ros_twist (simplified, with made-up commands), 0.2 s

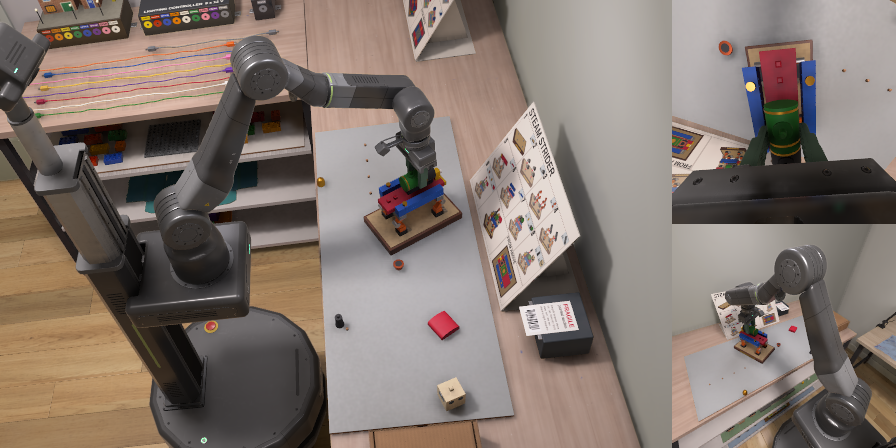R 625 105 167, 0 0 -100, -44 90 0, 39. Base. Camera 524 -1143 1548, -6 63 -77, 99 -5 -12

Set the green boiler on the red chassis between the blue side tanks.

twist: {linear: {x: -0.006, y: 0.001, z: -0.056}, angular: {x: 0.00, y: 0.00, z: 0.00}}
gripper: {position: 0.000}
cmd_vel: {linear: {x: 0.000, y: 0.000}, angular: {z: 0.00}}
